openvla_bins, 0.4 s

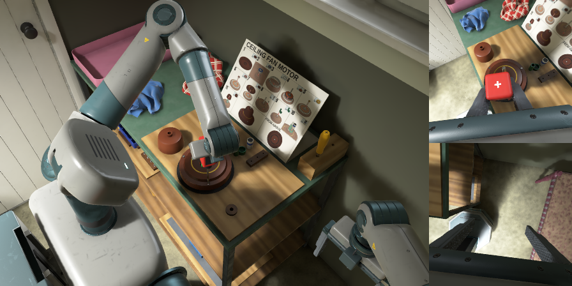R 298 305 829, 0 64 77, 62 60 -51, 128. L -27 24 1114, -18 11 98, 95 -23 20, 42. Base. Camera 1075, 0 -64 -76

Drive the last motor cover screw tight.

128 128 128 128 128 128 255 128 132 132 128 128 128 64 128 128 128
